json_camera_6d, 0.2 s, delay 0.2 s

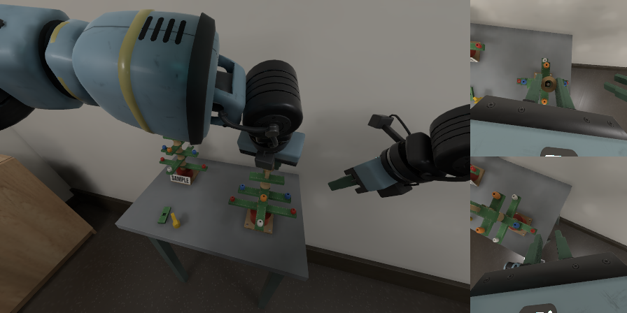R 252 64 377, -20 40 90, 92 -24 31, 26. L 84 15 382, 19 39 90, 92 24 -30, 27. Base. Head 0 38. Camera 1298, 0 -79 -62
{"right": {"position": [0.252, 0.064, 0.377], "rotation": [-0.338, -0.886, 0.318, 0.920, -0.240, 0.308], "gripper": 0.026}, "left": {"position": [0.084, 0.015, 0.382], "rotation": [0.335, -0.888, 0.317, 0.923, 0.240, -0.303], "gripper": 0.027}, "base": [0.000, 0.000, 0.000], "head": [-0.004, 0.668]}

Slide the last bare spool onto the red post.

{"right": {"position": [0.252, 0.064, 0.377], "rotation": [-0.338, -0.886, 0.318, 0.920, -0.240, 0.309], "gripper": 0.026}, "left": {"position": [0.084, 0.033, 0.396], "rotation": [0.335, -0.885, 0.324, 0.923, 0.238, -0.304], "gripper": 0.000}, "base": [0.000, 0.000, 0.000], "head": [-0.003, 0.668]}
